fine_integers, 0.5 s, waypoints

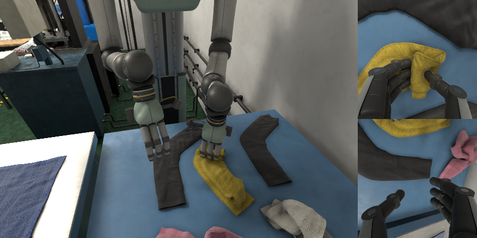R 525 -127 982, 37 6 -93, 92 14 37, 50, tips 0 -35 145, 23 32 146, 0 33 147, -23 33 146. L 475 74 864, -3 1 -100, -83 55 3, 24, tips 0 22 145, 23 -20 146, 0 -19 147, -23 -19 147. Base. Camera 898 -130 1378, -77 15 -62, 21 98 -2
52469,-12665,98164,18631,21788,4238,4963,0,-3452,14526,2303,3233,14632,0,3281,14664,-2303,3328,14637,47541,7366,86445,14753,-27483,-353,2414,0,2249,14471,2303,-2047,14639,0,-1934,14666,-2303,-1876,14672,0,0,0

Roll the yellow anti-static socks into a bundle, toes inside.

52483,-12675,98149,18632,21790,4226,4999,0,-3503,14504,2303,3297,14618,0,3302,14638,-2303,3338,14631,47043,7713,86468,15003,-27971,694,0,0,1480,14475,2303,-1202,14650,0,-984,14689,-2303,-907,14690,19,1,-1
